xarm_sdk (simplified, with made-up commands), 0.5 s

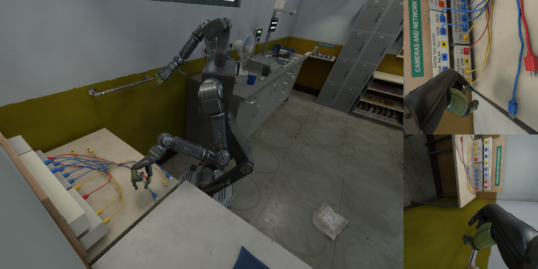R 445 -218 248, 68 -7 -73, 9 100 -1, 13, tips 15 27 125, 15 67 125, 6 44 74, -10 40 66, -22 39 59. L 276 544 94, -19 66 -72, -96 -29 -1, 12, tips 15 -28 124, 15 -67 126, 6 -43 74, -10 -40 66, -21 -38 59. Base. Camera 11 1014 763, 5 -80 -59, -99 -13 9
right.set_servo_cartesian([444.7, -218.0, 247.8, -179.3, 42.8, 175.0])
right.set_gripper_position(117)
right.move_thumb(15.4, 27.1, 124.8)
right.move_index(15.3, 66.9, 125.4)
right.move_middle(6.4, 43.6, 74.0)
right.move_ring(-10.2, 40.1, 65.8)
right.move_little(-21.6, 39.4, 59.4)
left.set_servo_cartesian([276.3, 544.1, 94.4, -178.8, 43.6, -72.2])
left.set_gripper_position(108)
left.move_thumb(15.5, -27.8, 124.0)
left.move_index(14.8, -66.9, 125.8)
left.move_middle(6.3, -43.0, 74.2)
left.move_ring(-9.8, -39.9, 65.7)
left.move_little(-21.4, -38.5, 59.1)
base.move(0.0, 0.0, 0.0)

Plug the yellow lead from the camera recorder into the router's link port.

right.set_gripper_position(113)
right.move_thumb(15.4, 27.5, 124.3)
right.move_index(15.1, 66.6, 125.1)
right.move_middle(6.3, 43.4, 73.8)
right.move_ring(-10.3, 40.1, 65.6)
right.move_little(-21.4, 39.4, 59.5)
left.set_servo_cartesian([270.2, 533.0, 96.0, -178.8, 43.6, -66.5])
left.set_gripper_position(107)
left.move_thumb(15.8, -27.9, 123.8)
left.move_index(15.1, -66.4, 125.3)
left.move_middle(6.2, -43.1, 74.5)
left.move_ring(-9.9, -39.9, 65.7)
left.move_little(-20.9, -38.6, 58.9)
base.move(0.0, 0.1, 0.0)
